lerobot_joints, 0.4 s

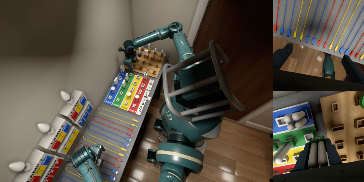R joints 95 69 -104 102 90 -81 40, 439 -365 96, 0 0 -100, -11 -99 0, 31. L joints -26 126 28 114 119 -76 37, 394 314 234, 0 0 -100, 0 -100 0, 110. Torso joints 420. Base. Camera 169 322 1045, 16 -46 -87, -96 -27 -4
{"right_j1.pos": 95.2, "right_j2.pos": 68.7, "right_j3.pos": -103.8, "right_j4.pos": 102.2, "right_j5.pos": 90.0, "right_j6.pos": -81.0, "right_j7.pos": 39.6, "right_grip.pos": 28, "left_j1.pos": -26.0, "left_j2.pos": 125.8, "left_j3.pos": 28.3, "left_j4.pos": 113.6, "left_j5.pos": 118.7, "left_j6.pos": -75.7, "left_j7.pos": 36.8, "left_grip.pos": 100, "t1.pos": 419.7, "forward.pos": 0.0, "left.pos": 0.0, "turn_left.pos": 0.0}

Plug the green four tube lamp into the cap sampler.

{"right_j1.pos": 92.5, "right_j2.pos": 65.4, "right_j3.pos": -104.0, "right_j4.pos": 103.4, "right_j5.pos": 88.5, "right_j6.pos": -78.3, "right_j7.pos": 44.3, "right_grip.pos": 0, "left_j1.pos": -26.0, "left_j2.pos": 125.8, "left_j3.pos": 28.3, "left_j4.pos": 113.7, "left_j5.pos": 118.7, "left_j6.pos": -75.6, "left_j7.pos": 36.7, "left_grip.pos": 100, "t1.pos": 419.9, "forward.pos": -0.1, "left.pos": 0.1, "turn_left.pos": 0.0}
